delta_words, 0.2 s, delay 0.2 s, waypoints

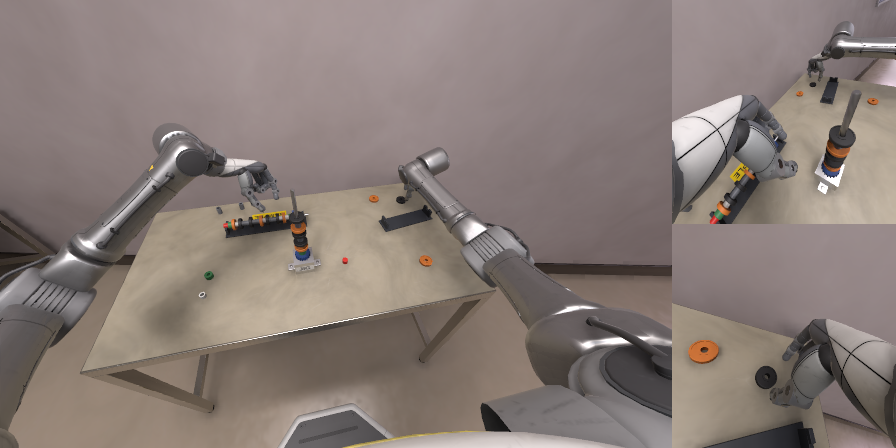R 281 594 753, -9 100 2, 18 0 98, 32, tips 13 18 134, 16 84 135, 7 47 80, -11 44 71. L -181 416 490, 34 92 -20, -46 -2 -89, 24, tips 14 -23 134, 16 -78 136, 7 -47 80, -11 -43 71. Base. Camera 1402, 0 72 70, 100 0 0

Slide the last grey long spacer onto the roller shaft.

R right 0 tipaway 0 close 1t501500500m500500500r500500499 L left 75 down 46 away 48 tipaway 1 ccw 13 tipleft 5 close 9t501493499i501509499m500500499r500500499 B500501500
